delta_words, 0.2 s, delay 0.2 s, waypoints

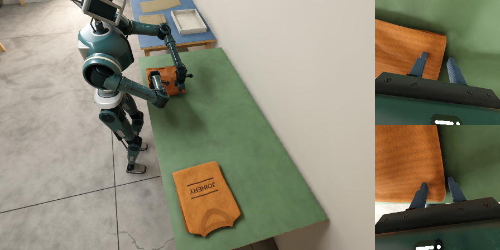R -193 1113 1127, -5 98 19, 25 19 -95, 45. L -22 1111 1167, -5 98 17, 23 18 -96, 46. Base. Camera 1943, 3 80 60, 100 -3 0

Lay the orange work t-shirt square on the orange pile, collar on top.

R right 1 down 14 near 1 tipaway 0 L left 1 down 14 away 2 tipaway 0 B500500500
